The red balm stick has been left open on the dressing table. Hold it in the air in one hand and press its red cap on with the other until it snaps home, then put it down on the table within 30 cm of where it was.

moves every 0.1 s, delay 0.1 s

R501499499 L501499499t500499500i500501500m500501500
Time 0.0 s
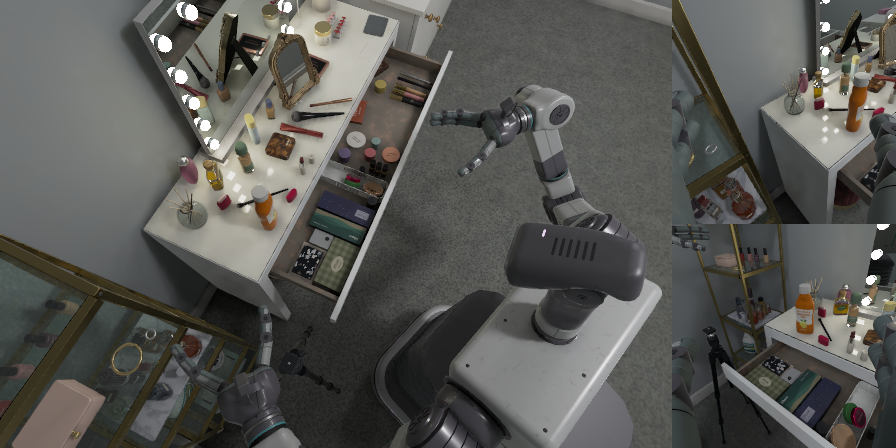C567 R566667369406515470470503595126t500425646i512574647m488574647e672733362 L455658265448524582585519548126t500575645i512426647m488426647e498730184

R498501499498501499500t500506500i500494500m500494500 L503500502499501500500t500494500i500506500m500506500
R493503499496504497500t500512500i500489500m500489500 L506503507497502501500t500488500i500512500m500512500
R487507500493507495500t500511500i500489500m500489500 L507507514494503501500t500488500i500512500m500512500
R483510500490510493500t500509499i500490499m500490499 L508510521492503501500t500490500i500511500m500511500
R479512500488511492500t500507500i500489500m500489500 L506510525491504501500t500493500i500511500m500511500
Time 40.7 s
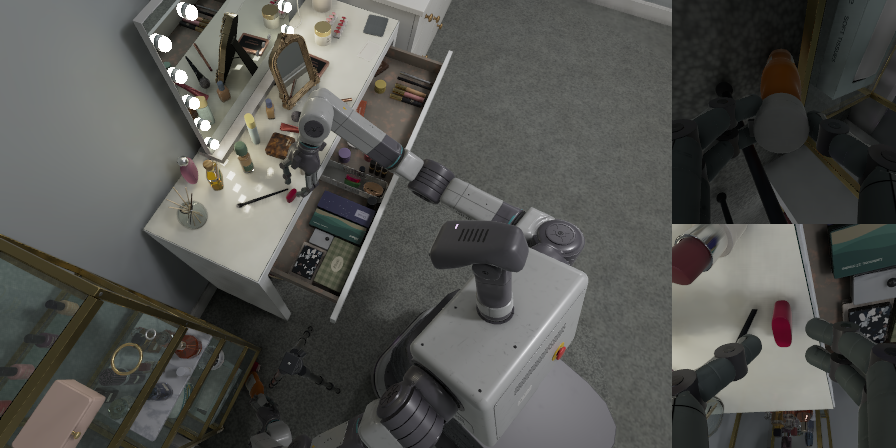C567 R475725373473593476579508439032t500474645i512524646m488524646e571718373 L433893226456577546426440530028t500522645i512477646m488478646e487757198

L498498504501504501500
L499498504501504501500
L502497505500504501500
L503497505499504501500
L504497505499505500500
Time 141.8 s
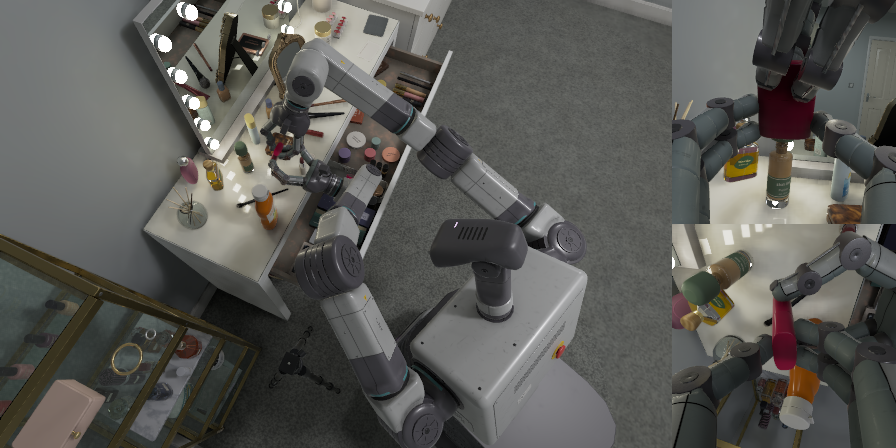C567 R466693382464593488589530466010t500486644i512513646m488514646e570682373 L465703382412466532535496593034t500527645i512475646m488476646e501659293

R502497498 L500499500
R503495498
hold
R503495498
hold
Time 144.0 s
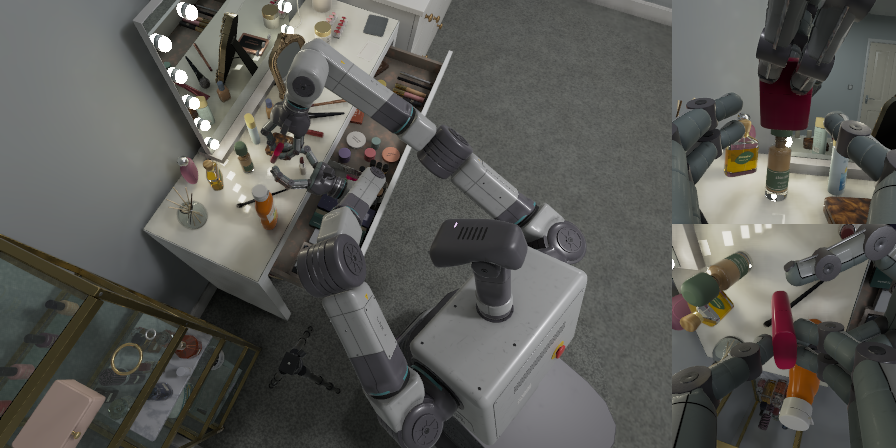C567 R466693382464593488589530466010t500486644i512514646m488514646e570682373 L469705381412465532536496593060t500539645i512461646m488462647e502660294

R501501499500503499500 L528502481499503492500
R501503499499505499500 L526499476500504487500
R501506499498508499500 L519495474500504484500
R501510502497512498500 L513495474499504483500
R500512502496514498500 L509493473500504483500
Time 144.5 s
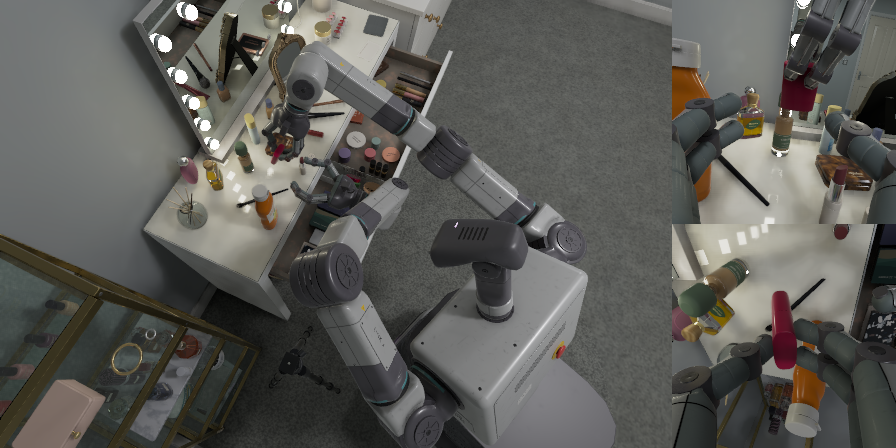C567 R467696382465593490586527457010t500486644i512514646m488514646e570683373 L482706370409484538540489591061t500540645i512461646m488461647e500653288

R500514502495515498500 L507492472500504483500
R500514503495516497500 L504492469500503483500
R500513503495516497500 L502492468501502483500
R500513502495516497500 L500492469501501485500
R501513502495516498500 L499494474501501488500
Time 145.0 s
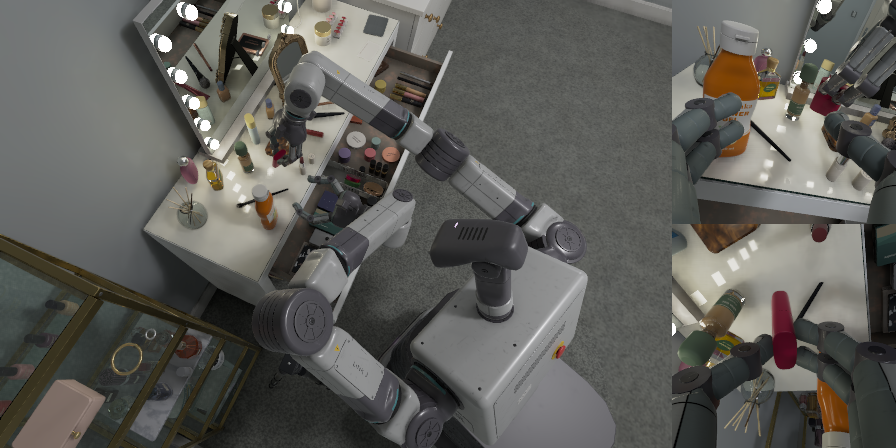C567 R466704384467594491570518431010t500486644i512514646m488514646e570687374 L484703354411513544540476588061t500540645i512461646m488461647e486646268

R501514503495516498500 L500495481501501490500
R500514504495516497500 L500496487500501493500e486507483
R500513503495516497500e495507495 L500497493e490507492
R501513502496516498500e495509497
R501514503496516497500
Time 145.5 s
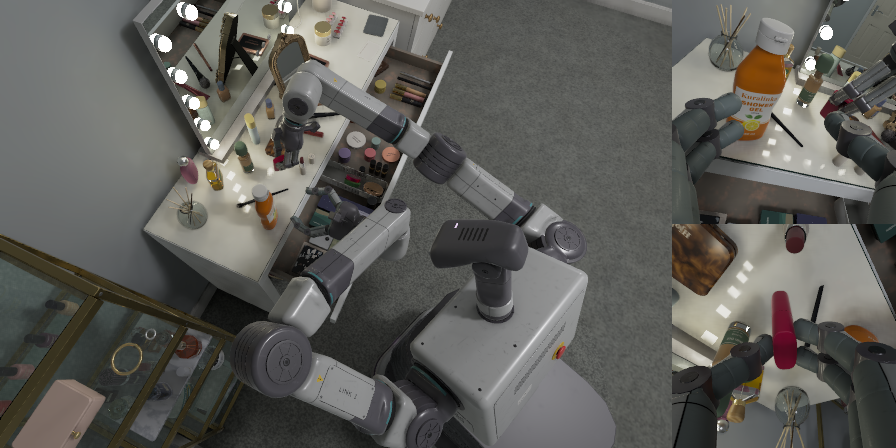C567 R465712386469595492546508412010t500486644i512514646m488514646e570691375 L484702346415525546538470587061t500540645i512461646m488461647e478647255

R501512503495516498500
R501513501495516498500
R501514502495516497500 L501499499
R501512501496514498500
R501510500497511498500
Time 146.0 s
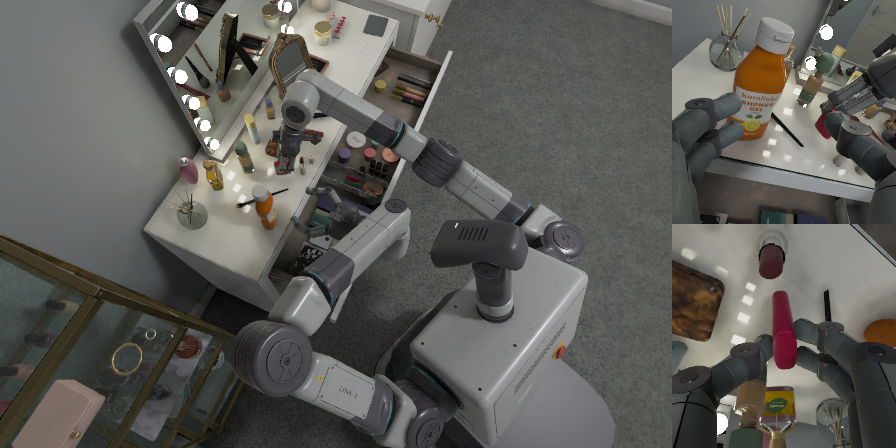C567 R465721388472596492518497402010t500486644i512514646m488514646e569695374 L484702346414524546538470588061t500540645i512461646m488461647e478647255

R502507500498508499500
R502506499499504500500
R502505499499502500500
R502503499
hold
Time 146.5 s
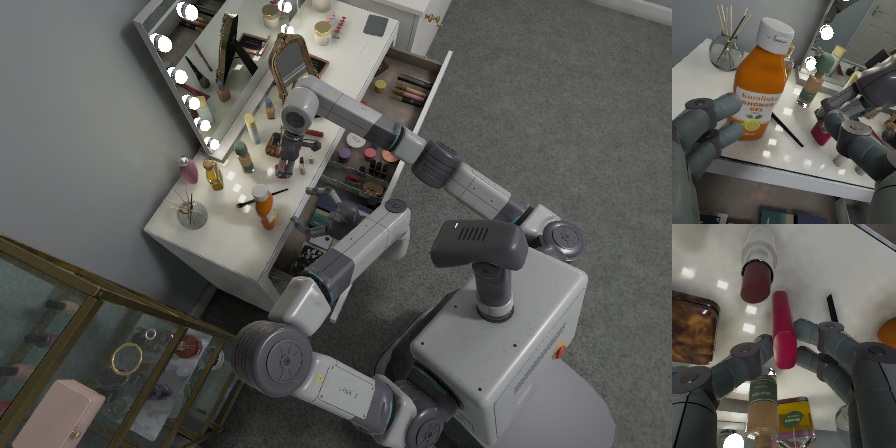C567 R465725388472596492507494400010t500486644i512514646m488514646e569698375 L484702346414524546538470588061t500540645i512461646m488461647e478647255

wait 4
R502498500 L501499500
hold
R502498500
hold
hold
Rt500520491i500482493m500483493
Rt500507497i500494498m500494498
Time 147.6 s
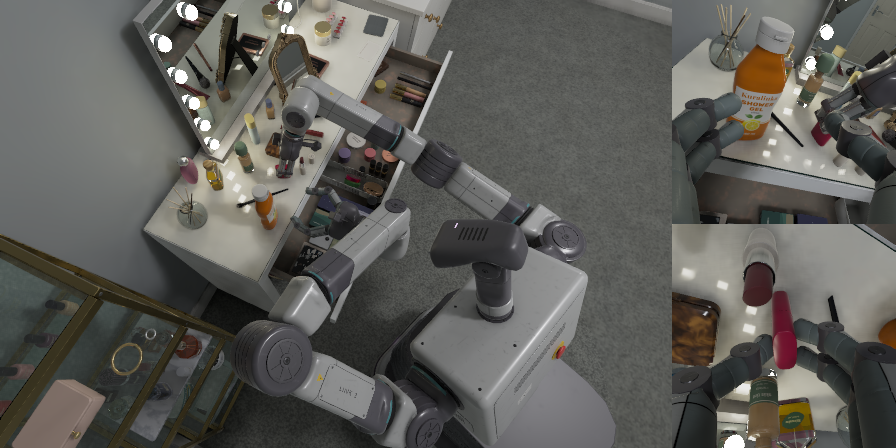C567 R465725388472596492507494400010t500486644i512514646m488514646e569698375 L484702346414524546538470588061t500540645i512461646m488461647e478647255

Rt500499500i500501500m500501500
Rt500499500i500501500m500501500
Rt500499500i500502500m500502500
Rt500498500i500502500m500502500
Rt500494500i500506500m500506500
Rt500493500i500506500m500506500
hold
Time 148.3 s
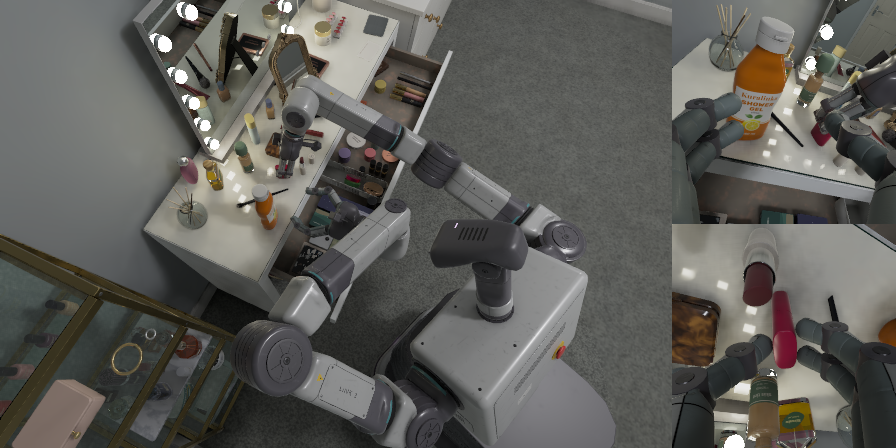C567 R465725388472596492507494400019t500482645i512518647m488518646e569698375 L484702346414524546538470588061t500540645i512461646m488461647e478647255

hold
R502498499t500497500i500503499m500503500
R503493499t500493501i500507500m500507500
R504486500m500506500
R506477500
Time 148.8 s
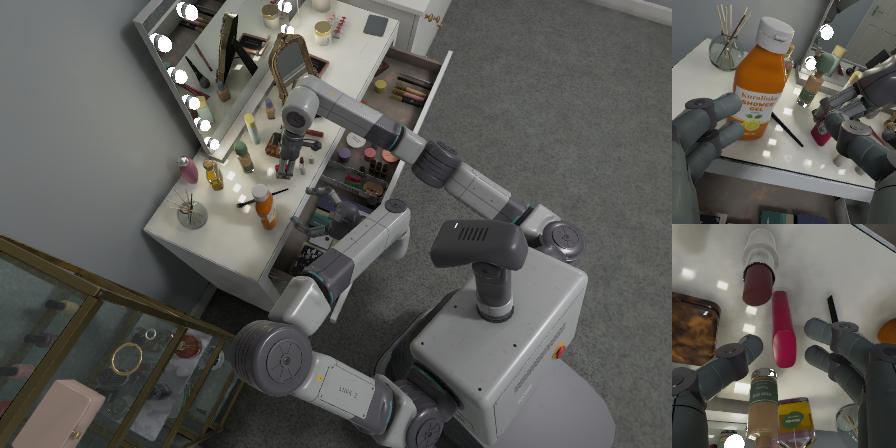C567 R465724388472596492507494400033t500474645i512524646m488525647e570698375 L484702346414524546538470588061t500540645i512461646m488461647e478647255

R510472500i500502500
R515467501
R518464502
R517466502
R515471501
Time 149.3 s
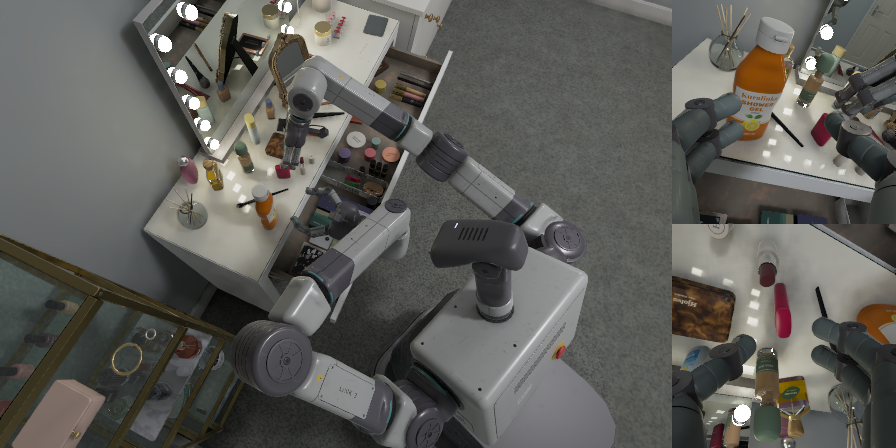C567 R471709389472596492507494400041t500470646i512529647m488529647e572691377 L484702346414524546538470588061t500540645i512461646m488461647e478647255

R512479500
R508484500
R505491500
hold
hold
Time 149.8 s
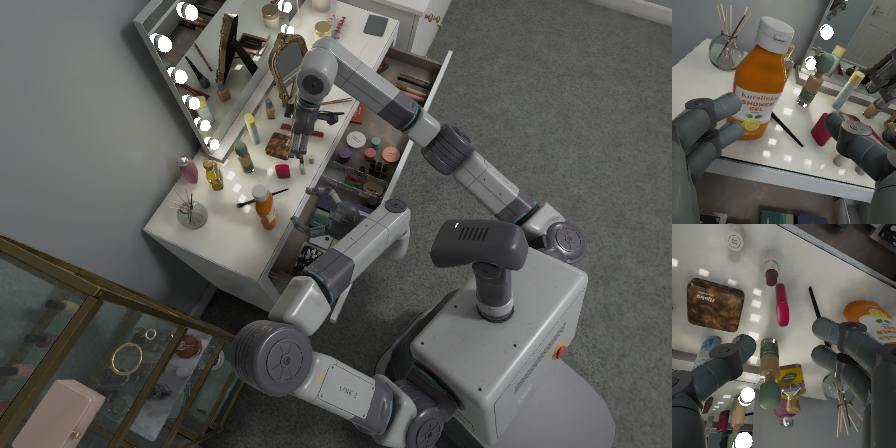C567 R475699390472596492507494400041t500470646i512529647m488529647e574687379 L484702346414524546538470588061t500540645i512461646m488461647e478647255

hold
R501498499
hold
hold
hold
hold
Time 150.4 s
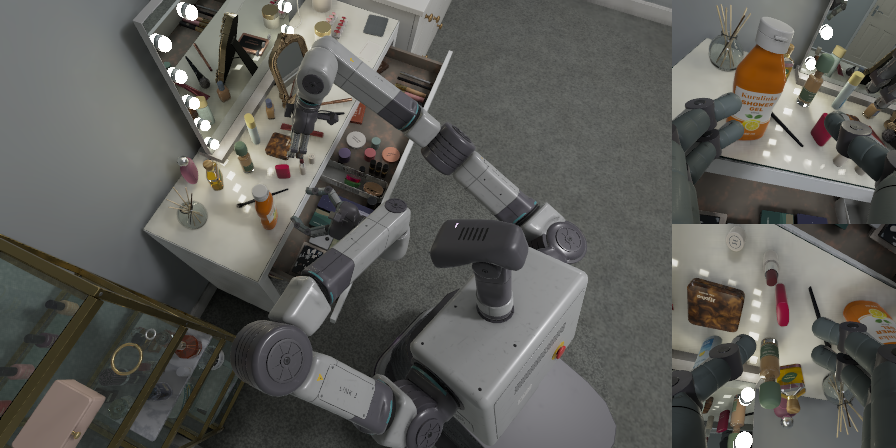C567 R476699390472596492507494400041t500470646i512529647m488529647e574687378 L484702346414524546538470588061t500540645i512461646m488461647e478647255

hold
hold
hold
hold
hold
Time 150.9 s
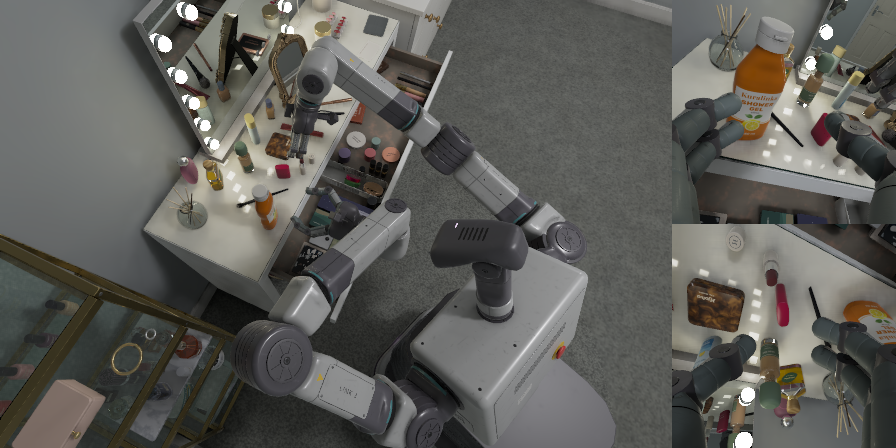C567 R476699390472596492507494400041t500470646i512529647m488529647e574687378 L484702346414524546538470588061t500540645i512461646m488461647e478647255

done
